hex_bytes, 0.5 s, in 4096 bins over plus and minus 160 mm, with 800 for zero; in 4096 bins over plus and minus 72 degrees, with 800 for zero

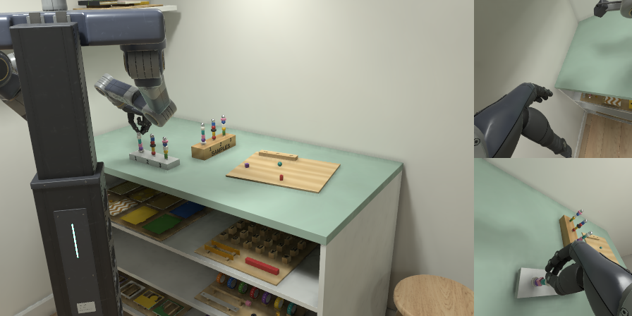R -408 563 1790, 0 100 0, 88 0 47, 0, tips 18 42 122, 24 55 125, 6 56 124, -10 41 60, -22 41 53. L -723 437 1651, 0 100 0, 17 0 -99, 96, tips 15 12 123, 21 -106 124, 4 -106 125, -13 -107 122, -28 -104 102. Base. Camera 683, -1 36 93, 100 2 0

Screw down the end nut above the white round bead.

7FC7F97FB800800800CDC7FA7D58077F98257FC80081B8008017FF81D7F97FD8227FC802800800800800000800800800800800800800800800800800800800800800800800800
